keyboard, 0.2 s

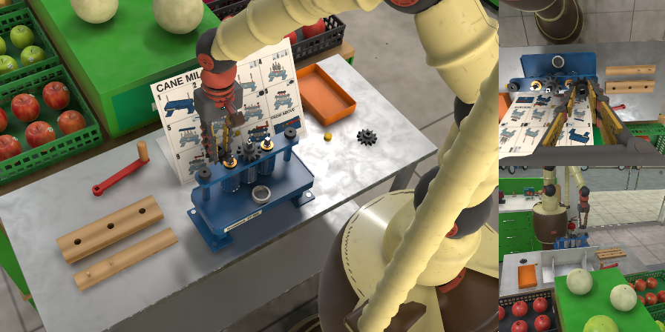R -39 928 752, -1 100 -1, -85 -1 -53, 26. Base. Camera 1233, 3 80 60, 100 -3 0

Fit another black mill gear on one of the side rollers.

> d17 f8 w19 q1 x26
